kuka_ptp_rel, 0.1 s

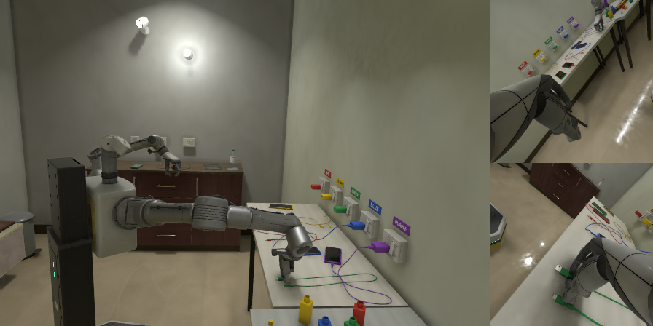R joints 77 101 -95 85 145 -59 -77, 505 -614 3, -1 -2 -100, 56 83 -2, 9, tips 17 32 122, 19 68 122, 7 47 80, -11 43 71. L joints 51 94 -25 112 124 -70 -24, 540 371 204, 4 -7 -100, -50 86 -8, 12, tips 16 -31 123, 18 -70 124, 7 -47 80, -11 -43 71. Torso joints 516. Base. Camera -383 -1406 690, 63 75 -19, 77 -63 4

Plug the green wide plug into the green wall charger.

R: PTP_REL {A1 0.03, A2 -0.07, A3 0.02, A4 0.05, A5 -0.07, A6 0.06, A7 0.14}
R: GRIP(10.1)
R: SET_index({index_x -0.4, index_y 1.5, index_z 0.1})
L: PTP_REL {A1 0.04, A2 -0.06, A3 -0.02, A4 -0.06, A5 -0.02, A6 -0.05, A7 0.00}
